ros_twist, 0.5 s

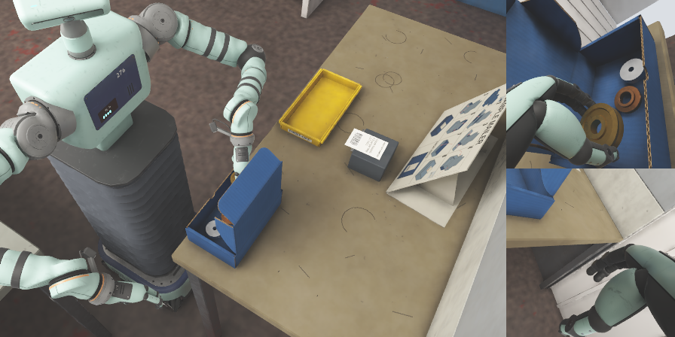R 431 -373 1042, 6 3 -100, 88 47 7, 62, tips 13 2 105, 18 76 106, 4 77 105. L 431 52 1004, -1 0 -100, -60 80 1, 49, tips 12 -7 104, 18 -69 105, 3 -69 105. Base. Camera 815 -519 2063, -29 48 -83, 85 52 0

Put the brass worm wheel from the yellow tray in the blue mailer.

right_twist: {linear: {x: -0.001, y: 0.001, z: 0.001}, angular: {x: 0.00, y: 0.00, z: 0.00}}
right_gripper: {position: 0.062}
right_thumb: {thumb_x: 0.000, thumb_y: 0.000, thumb_z: 0.000}
right_index: {index_x: 0.000, index_y: 0.000, index_z: 0.000}
right_middle: {middle_x: 0.000, middle_y: 0.000, middle_z: 0.000}
left_twist: {linear: {x: 0.033, y: -0.018, z: -0.138}, angular: {x: 0.00, y: 0.00, z: 0.03}}
left_gripper: {position: 0.035}
left_thumb: {thumb_x: 0.000, thumb_y: 0.000, thumb_z: 0.000}
left_index: {index_x: 0.000, index_y: 0.000, index_z: 0.000}
left_middle: {middle_x: 0.000, middle_y: 0.000, middle_z: 0.000}
cmd_vel: {linear: {x: 0.000, y: 0.000}, angular: {z: 0.000}}
